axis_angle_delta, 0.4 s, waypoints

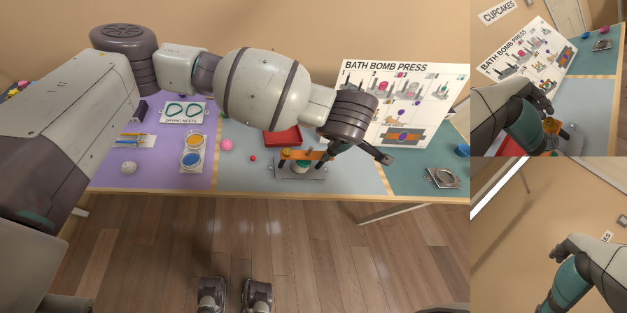R 528 -435 654, 63 78 5, 76 -62 20, 119, tips 21 -14 152, 30 130 154, 6 130 155. L 515 -272 127, 1 -1 -100, -77 63 -1, 39, tips 21 -28 153, 34 -87 154, 9 -87 154. Base. Head 4 59. Camera 191 5 591, 52 4 -85, 8 -100 0

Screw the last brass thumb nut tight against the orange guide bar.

right position: 0.0 0.0 0.0; rotation: -0.14 0.93 -0.33 0.1; thumb: 0.0 0.0 0.0
left position: 3.1 -0.2 0.1; rotation: 0.84 0.55 -0.03 0.6; gripper: 2.6; thumb: 0.0 -0.2 0.0; index: 0.0 0.0 0.0; middle: 0.1 0.1 0.0
base: 0.0 0.0 0.0
